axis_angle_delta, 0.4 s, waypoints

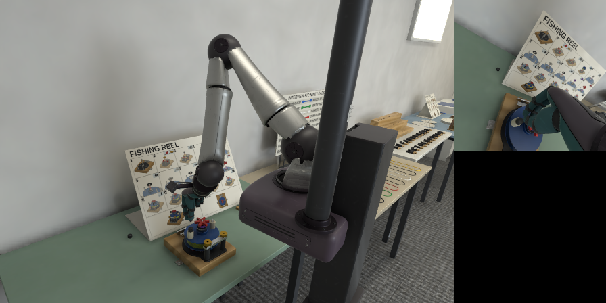R 369 111 165, -1 0 -100, 91 -41 0, 0, tips 16 43 124, 24 52 125, 6 50 125, -10 41 60, -22 41 54. Base. Camera -248 729 732, 57 -74 -35, -78 -63 6

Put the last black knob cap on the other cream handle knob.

position: 0.0 0.0 0.0; gripper: 3.2; thumb: -0.1 -3.2 0.3; index: -0.4 4.1 0.3; middle: -0.1 -1.3 -3.6; ring: 0.0 0.0 0.2; little: 0.1 0.0 0.1
base: 0.0 0.0 0.0
